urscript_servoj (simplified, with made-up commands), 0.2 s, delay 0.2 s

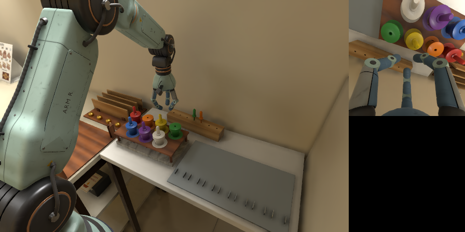R joints -17 28 89 -2 56 -73, 502 158 184, -1 0 -100, -2 100 0, 31, tips 0 -24 146, 21 12 146, -20 12 147. Torso joints 275. Base. Camera 11 -340 644, 59 55 -60, 65 -76 -5
servoj([-0.2988, 0.4897, 1.5608, -0.0409, 0.9711, -1.2709])
rq_move(199)
set_thumb([0.000, -0.024, 0.146])
set_index([0.021, 0.012, 0.146])
set_middle([-0.020, 0.012, 0.147])
set_torso([0.275])
set_base([0.000, 0.000, 0.0000])

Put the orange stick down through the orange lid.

servoj([-0.1657, 0.6767, 1.2612, -0.0289, 1.0730, -1.4118])
set_thumb([0.000, -0.024, 0.147])
set_middle([-0.021, 0.012, 0.147])
set_base([0.000, 0.000, -0.0001])
